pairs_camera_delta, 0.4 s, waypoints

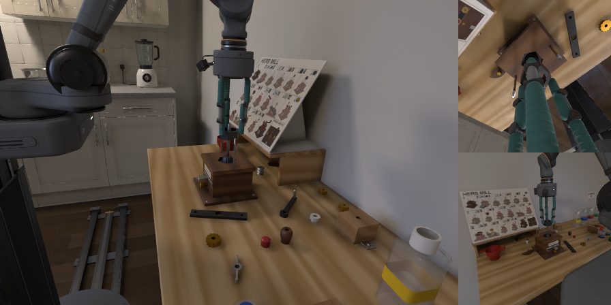R 2 -68 708, -5 93 36, 32 35 -88, 47. Base. Camera 381, 4 -93 -36

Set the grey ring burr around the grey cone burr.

position x=-2 y=+49 z=+18 rotation rx=+0.2 ry=+0.6 rz=-0.3 grip=-9 | base forward=+0 left=-1 turn_left=+0.0
